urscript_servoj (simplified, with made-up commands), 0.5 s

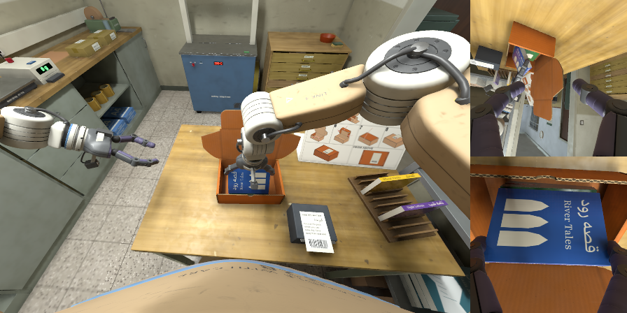R joints 100 -5 -115 91 -65 -5 96, 404 -46 971, 24 0 -97, 1 100 0, 126, tips 0 -83 141, 0 80 142. L joints 102 74 -110 114 -35 22 -12, 400 252 1091, 26 -72 -64, 89 44 -13, 62, tips 0 39 146, 0 -39 147. Torso joints 602. Base. Head 0 52. Camera 92 3 1465, 62 0 -79, 0 -100 0
right: servoj([1.7445, -0.0883, -2.0104, 1.5815, -1.1387, -0.0851, 1.6766])
right: rq_move(0)
right: set_thumb([0.000, -0.083, 0.141])
right: set_index([0.000, 0.080, 0.142])
left: servoj([1.7754, 1.2915, -1.9199, 1.9874, -0.6105, 0.3914, -0.2029])
left: rq_move(130)
left: set_thumb([0.000, 0.039, 0.146])
left: set_index([0.000, -0.039, 0.147])
set_torso([0.602])
set_base([0.000, 0.000, 0.0000])
set_head([0.0009, 0.9015])

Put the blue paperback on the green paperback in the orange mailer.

right: servoj([1.6123, -0.1374, -2.1098, 1.2913, -1.0251, -0.0707, 1.4735])
right: set_thumb([0.000, -0.062, 0.149])
right: set_index([0.000, 0.046, 0.151])
left: set_thumb([0.000, 0.040, 0.146])
set_base([0.000, 0.000, 0.0003])
